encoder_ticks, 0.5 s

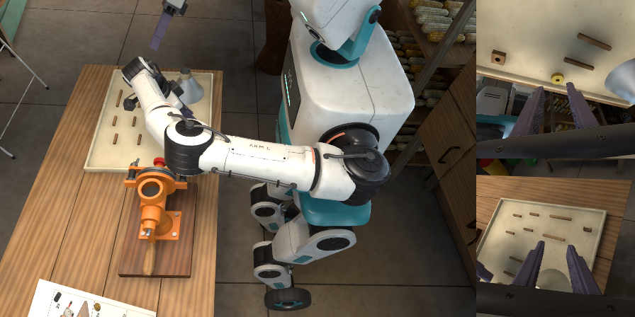R joints 115 82 -112 99 -66 59 6, 515 -365 168, 44 44 -78, 19 -90 -40, 39. L joints 93 -5 -104 63 -50 77 -89, 384 -132 76, -43 -26 -86, 52 -86 0, 39. Torso joints 354. Base. Camera 305 577 835, -6 -59 -80, -100 2 6
3351,2982,779,3177,1299,2718,2116,39,3110,1995,869,2760,1484,2929,1032,39,354,0,0,2048

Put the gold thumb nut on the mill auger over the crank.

3351,2982,779,3176,1300,2718,2115,39,3093,1975,863,2740,1474,2924,1021,39,355,0,0,2048
